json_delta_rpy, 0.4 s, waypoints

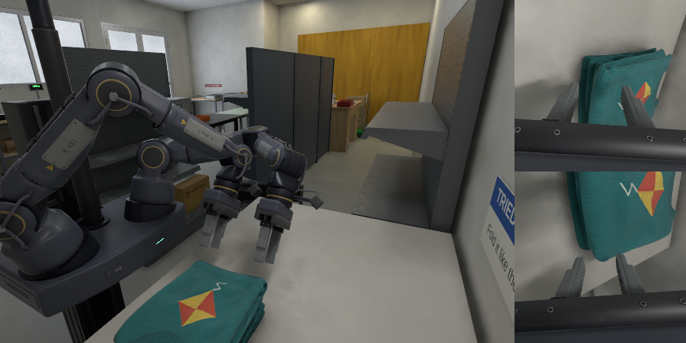R 394 31 920, 0 -61 -80, 0 -80 61, 39. L 539 36 920, 0 -61 -80, 0 -80 61, 54. Base. Camera 771 -420 1302, -45 83 -33, 89 46 -3

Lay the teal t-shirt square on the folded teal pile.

{"right": {"position": {"x": -8.0, "y": 17.3, "z": 22.1}, "rotation": {"roll": 5.2, "pitch": 0.1, "yaw": 0.0}, "grip": 0.98}, "left": {"position": {"x": -6.3, "y": 44.2, "z": 21.9}, "rotation": {"roll": 5.1, "pitch": 1.8, "yaw": 4.2}, "grip": 1.00}}
